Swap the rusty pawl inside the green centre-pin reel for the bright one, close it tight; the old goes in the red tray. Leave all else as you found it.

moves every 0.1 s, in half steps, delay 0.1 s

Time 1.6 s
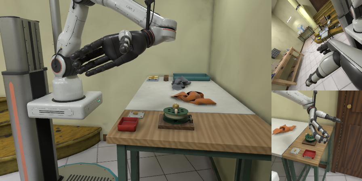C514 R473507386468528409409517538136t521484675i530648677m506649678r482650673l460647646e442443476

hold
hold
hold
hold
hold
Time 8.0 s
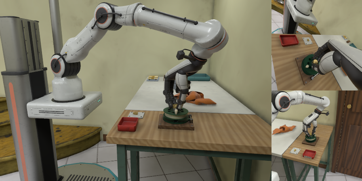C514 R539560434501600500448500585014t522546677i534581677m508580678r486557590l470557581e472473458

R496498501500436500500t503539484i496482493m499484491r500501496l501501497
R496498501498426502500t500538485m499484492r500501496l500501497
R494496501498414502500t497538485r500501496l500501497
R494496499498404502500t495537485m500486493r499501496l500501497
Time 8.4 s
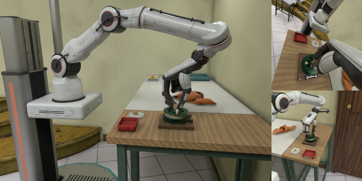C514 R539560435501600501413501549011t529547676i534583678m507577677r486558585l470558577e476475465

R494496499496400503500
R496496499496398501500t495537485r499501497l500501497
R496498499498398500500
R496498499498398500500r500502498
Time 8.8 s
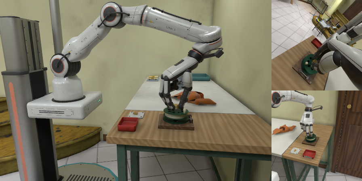C514 R539560435501600501404502474012t525547677i534582678m507578677r486559581l469559573e471464476

R496498499496400501500
R496498499496402501500t496537484r500502499
R496498499498404500500
R496498499500406498500
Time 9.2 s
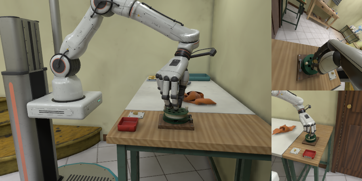C514 R539560434500600500449500414012t525547677i534582678m507578677r486560580l469559572e457450484

R496498499500408498500t495537485
R496498499500410498500
R498498498502412498500
R496498499502414498500
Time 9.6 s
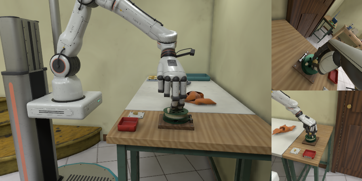C514 R539559434499600500518500402012t523547676i534582678m507580678r486561579l469559572e440441486

R496498499501422496500
R496498501501434496500
R498498498501446496500
R498498498504458497500
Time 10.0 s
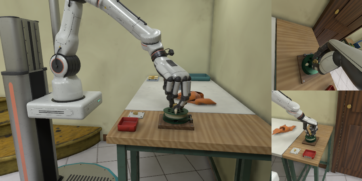C514 R539559434499600499569500428012t521548676i534582678m507581678r486561579l469559572e431438485

R498498498504468497500
R497498496502476498500t499536486m501482491
R497498496502480498500
R498498498502482498500
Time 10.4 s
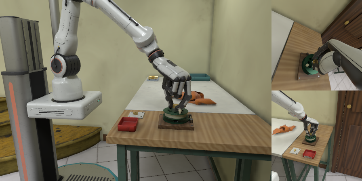C514 R539559434500600498585499447013t520547676i534581678m509581678r486561579l469559572e430438484

R498498498502482500500
R498498498502482500500
R497498496504482499500
R497498496504482499500
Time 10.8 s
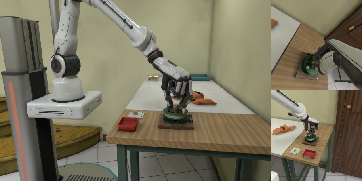C514 R539559434500600498592499460013t519547676i534581678m510582679r486561579l469559572e429438482

R497498496502480500500t502536486
R498498498502478500500
R498500498502474500500
R497500496504470499500
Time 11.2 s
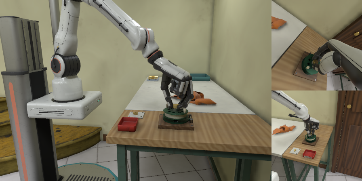C514 R539559434500600498597499477013t519547676i534581678m510582678r486561579l469559572e430438481

R500500498504462501500t503536486m498480490
R500498498502456502500
R500498498502446500500
R500500498504434499500t504536486
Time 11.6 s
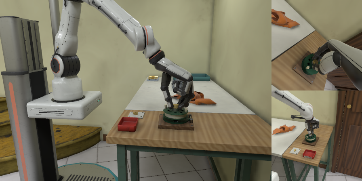C514 R539559434500600497600500509013t519547676i534581678m510582678r486561579l469559572e434440475

R500498500504424501500
R500498500504420501500
R500498500505414503500
R500498502503410504500t505537485
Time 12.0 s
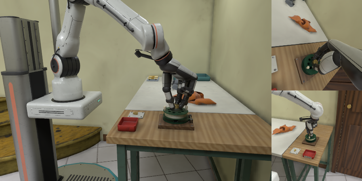C514 R539559434502600498577500564013t519547676i534581678m510582678r486561579l469559572e445448465

R500498502503410504500
R500498502503412504500
R500498502503422504500
R500498502503438506500
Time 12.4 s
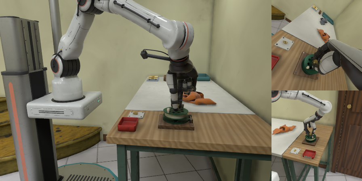C514 R539559434503600498518501598013t520547676i534581678m510582678r486561579l469559572e459460458

R501498504501464506500
R501498504501488504500
Rt505537485
hold
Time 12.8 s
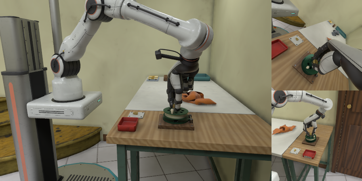C514 R539559434501600500495500600013t520547677i534581678m510582678r486561579l469559572e463464457

Rt505532488i497485494m498483491
R496498503t502514496i498494498m499493497
R494496501500504500500t500499500i500501500m500501500
R494492501500510500500t500499500
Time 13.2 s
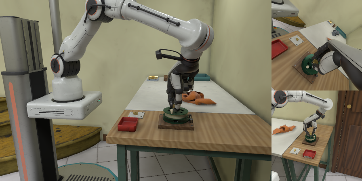C514 R539559434501600500495500600014t520546677i534581678m509582678r486561579l469559572e463464457

R496488501500514502500t500499500i500502500m501502500
R498486500500524502500t500499500i500502500m500502500
R498488502500536500500t500497499i500505500m500504499r500500501l500500501
R498490502500546498500t501495499i500507500m499508499r500496504l500499502
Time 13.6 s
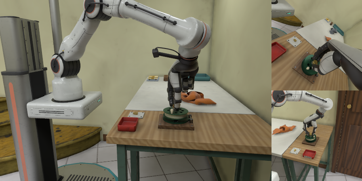C514 R539558434500600499509501600020t520543677i534584678m510585679r486561579l469559572e459460458

R500494500502554498500t501497500i500506500r500497509l501497507
R500496500502568498500t501500500m499503500r500498507l501498505
R500498500500582498500r500500504l501498507
R498496502500588498500i499501500r500500503l501499506
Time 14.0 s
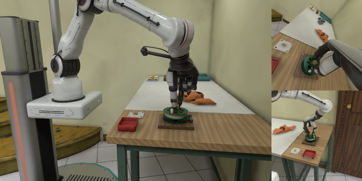C514 R539557434499600500552501585029t521540676i534590678m509592678r486557587l469557578e449451462

R498496500499590496500r500500503
R498496500497588496500r500500503
R498494500497582496500r500500503l500500501
R500494500497570496500r500500503l500500501
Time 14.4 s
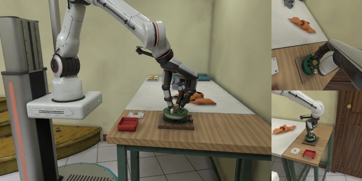C514 R539557434499600500594501535029t521541676i533591678m509591678r486557591l470556584e436442473

R498496500497562496500
R498496500498554498500
R500496500498546498500
R502496500498538498500
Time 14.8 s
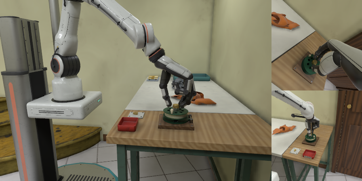C514 R539557434500600500600500491029t521541676i533591678m509591678r486557593l470556585e430438480

R500498500500534498500
R500496500500528498500
R500498500498524500500
R500498500498522500500
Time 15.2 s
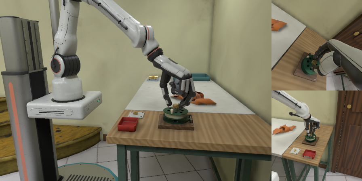C514 R539557434500600500595500468029t521541676i533591678m509591678r486557593l470556585e429438482

R500498502500522500500
R498498502500522500500
R498498500498520500500
R498498500498520500500
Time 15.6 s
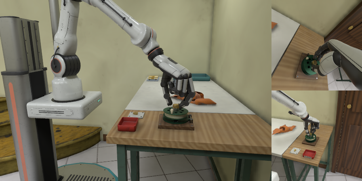C514 R539557434500600500588500452029t521541676i533591678m509591678r486557593l470556585e428437484

R500500500500522500500
R500500500500526500500
R498498500500530500500
R498498500500538500500
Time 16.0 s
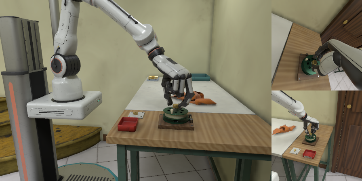C514 R539557434501600501577500437029t521541676i533591678m509591678r486557593l470556585e429437485

R500498500498548500500
R500498498498562502500
R498498498498576502500
R498500498498584502500
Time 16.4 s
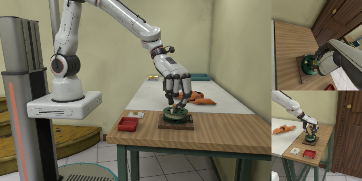C514 R539557434501600501545500411029t521541676i533591678m509591678r486557593l470556585e435439486

R498500498498588502500
R498502500501590504500
R498502500501590504500
R498502502501592504500
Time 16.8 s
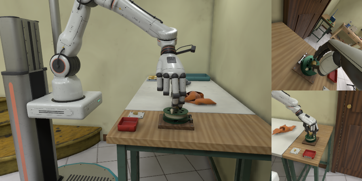C514 R539556433502600500479500402029t521541676i533591678m509591678r486557593l470556585e451446485

R496502503503594504500
R496504501502596502500
R496504501502598502500
R496502503504598501500
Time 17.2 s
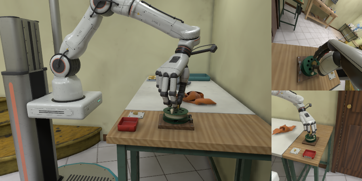C514 R539557433502600498419500441029t521541676i533591678m509591678r486557593l470556585e468459479

R496502503504596501500
R497502505504582501500
R499502504504564501500
R498502502504538499500
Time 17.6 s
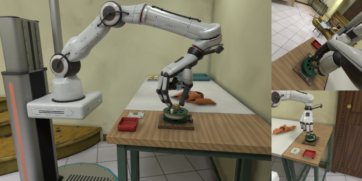C514 R538557434500600498400500504029t521541676i533591678m509591678r486557593l470556585e476471470

hold
hold
R498498502502500500500
hold
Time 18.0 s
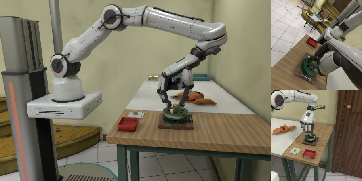C514 R538557434500600499401500515029t521541676i533591678m509591678r486557593l470556585e476472469

hold
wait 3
R500498500
hold
R498498500
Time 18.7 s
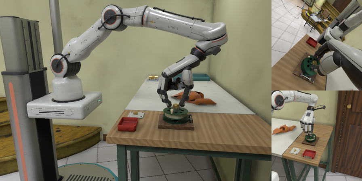C514 R538557434500600500401500516029t521541676i533591678m509591678r486557593l470556585e476473469

hold
hold
R498506502t500503500i500496500m500496500
R499514504502500498500t500504500m500495500
R496512503i500496500m500495500
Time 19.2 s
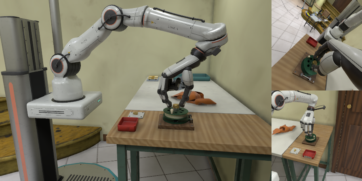C514 R538559434500600500401500515024t521543676i533588678m509588678r486557593l470556585e476473469

R496504501500498498500t500498500i500496500m500495500
R498500500500496500500i500496500m500495500
R498500500500496500500i500496500m500495500
Ri500495500m500495500
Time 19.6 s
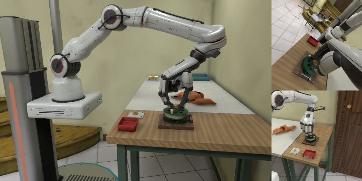C514 R538560434501600500401501513021t521541676i533584678m509583678r486557593l470556585e476472469

R498498500500496500500i500495500m500500499
R498498500500494500500i500495500m500501499
R498498500500488500500t501505499i500498499m500496498
R500498500500470500500t501514497i499495498m500492498r500500496l501500497
